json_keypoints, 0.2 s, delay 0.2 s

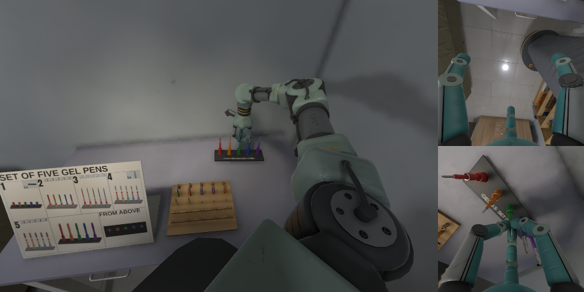R 477 -606 113, 0 1 -100, -40 -92 0, 2, tips 0 -9 146, 10 3 146, -6 6 145. L 359 269 369, 0 0 -100, 0 -100 0, 142, tips 0 82 147, 71 -41 147, -71 -41 147. Base. Head -45 42. Camera 84 -59 668, 52 -52 -67, -71 -71 0
{"right": {"points": [477.4, -606.2, 233.2, 481.8, -595.3, 113.3, 472.9, -615.9, 113.2], "thumb": [0.0, -9.1, 146.0], "index": [9.8, 2.5, 145.6], "middle": [-6.0, 5.9, 145.4]}, "left": {"points": [358.6, 268.5, 489.4, 358.6, 188.0, 369.0, 359.3, 350.1, 369.8], "thumb": [0.0, 82.0, 146.6], "index": [71.1, -41.0, 146.5], "middle": [-71.1, -41.0, 146.5]}, "base": [0.0, 0.0, 0.000], "head": [-0.783, 0.734]}

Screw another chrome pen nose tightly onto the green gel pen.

{"right": {"points": [476.1, -608.1, 230.7, 483.1, -591.8, 110.6, 467.2, -624.6, 110.7], "thumb": [-1.0, 11.9, 133.0], "index": [-16.5, -6.2, 127.5], "middle": [16.6, -11.4, 126.5]}, "left": {"points": [359.1, 268.1, 489.3, 359.0, 187.7, 368.9, 359.7, 349.8, 369.8]}}
